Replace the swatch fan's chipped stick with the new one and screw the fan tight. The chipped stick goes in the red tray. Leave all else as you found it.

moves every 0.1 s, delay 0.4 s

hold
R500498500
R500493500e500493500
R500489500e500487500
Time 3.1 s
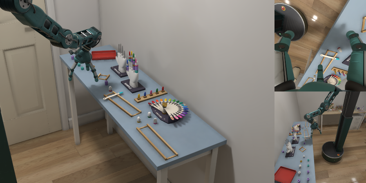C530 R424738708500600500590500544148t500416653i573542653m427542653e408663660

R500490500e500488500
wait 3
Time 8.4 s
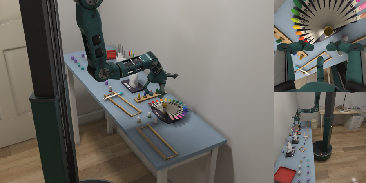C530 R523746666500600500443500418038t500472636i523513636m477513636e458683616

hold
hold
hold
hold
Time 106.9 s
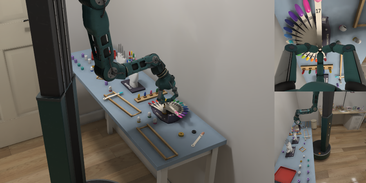C530 R533750655500600500401500511011t500485637i513507637m490506637e464682617

R503501433499552500500
R503502435499551500500
R502511442499545501500
R502521451499538501500
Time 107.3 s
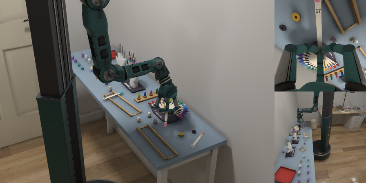C530 R534749631500600501428499570011t500485637i513507637m490506637e463683613

R501531471499523501500
R500536490499508500500
R500529499499501500500
R500518500
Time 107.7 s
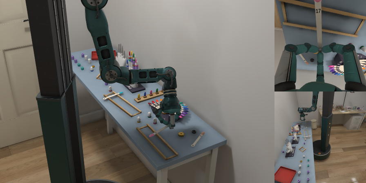C530 R536753605500600502491498600011t500485637i513507637m490506637e469682612

R500510501
R500506500t500502499i498498499m501500499
R501503500t500501500i499499500m501500500
R500502500t500499500i501500500m499500500
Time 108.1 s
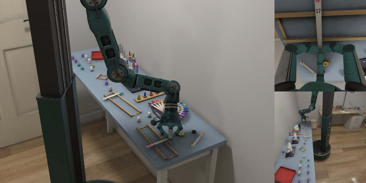C530 R536765600500600501505499600011t500485637i513507637m490506637e477681612

Rt500498500i501501500m498501501
Rt500497500i502501500m497502501
Rt500496499i504502499m494503500
hold
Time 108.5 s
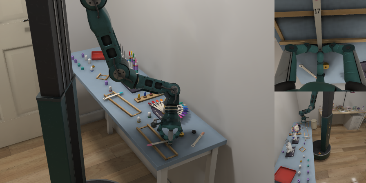C530 R536768600500600501505499600011t500485637i513507638m490505636e478680612

Rt500499499i502501499
hold
hold
R500493500
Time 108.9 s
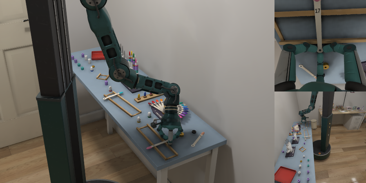C530 R536768600500600501505499600018t500482637i515509637m487508637e479680612

R500485500
R500473500
R500465503500497500500
R499465517500485500500
R498471533500472500500
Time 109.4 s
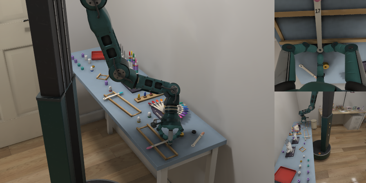C530 R536767600500600501504499600021t500481636i516509636m484509636e478680612

R498483546500461500500
R498494553500454500500
R498500555500451500500
R498501556501450500500
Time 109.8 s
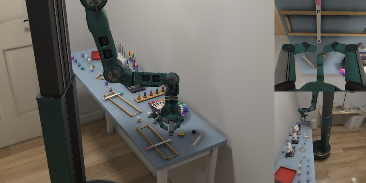C530 R536754603500600501495499600021t500481636i516509636m484509636e471682612

R498500556501451500500
R498500556501451500500
R498500554501453500500
R498501550501456500500
